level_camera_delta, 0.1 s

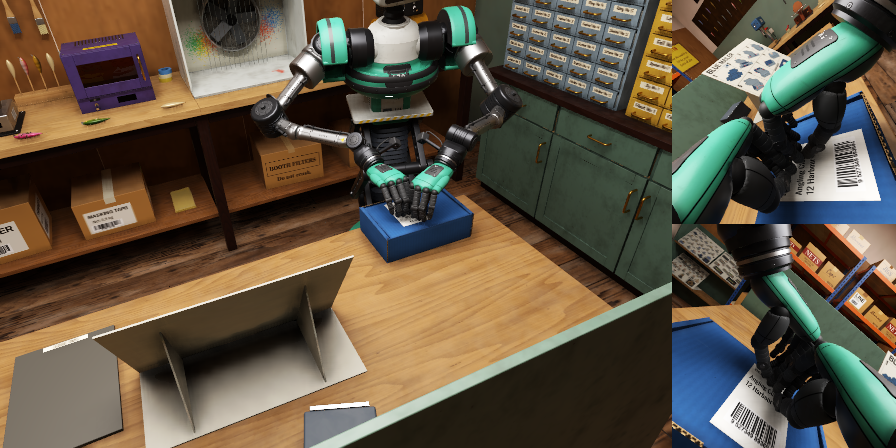R 133 695 1017, 25 86 -44, 43 -50 -75, 0, tips 15 42 123, 21 55 125, 4 56 125, -12 58 122, -27 60 109. L 163 697 1000, -20 96 -20, 69 28 67, 0, tips 11 -42 119, 21 -49 125, 3 -50 124, -13 -51 122, -28 -53 109. Base. Camera 1584, -4 58 81, 100 6 0

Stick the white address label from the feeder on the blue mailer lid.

R498504504501500501510t500491503i501505501m500500500r500500500l500500500 L501512501502500499501t499500501i500501500m500499502
